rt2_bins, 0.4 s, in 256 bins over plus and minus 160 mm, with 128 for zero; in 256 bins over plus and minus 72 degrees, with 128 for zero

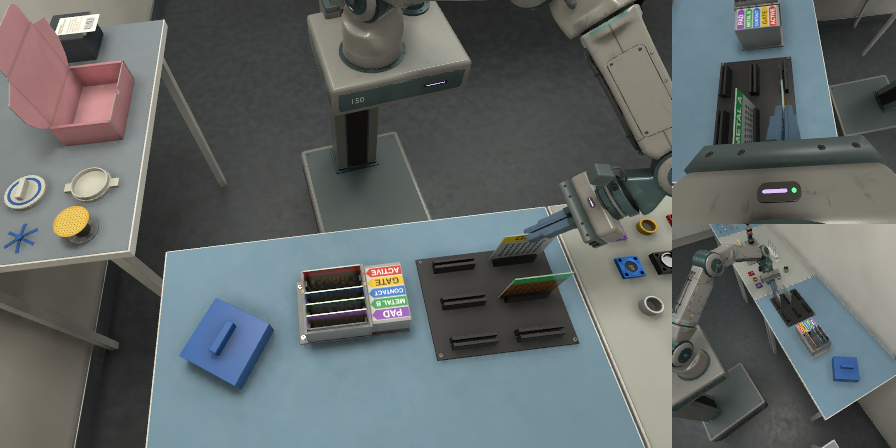R 642 131 118, -9 -68 -73, -99 12 0, 2. Camera 889 -252 777, -48 7 -88, 23 97 -5

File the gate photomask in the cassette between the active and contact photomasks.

0 129 111 192 128 128 144 255
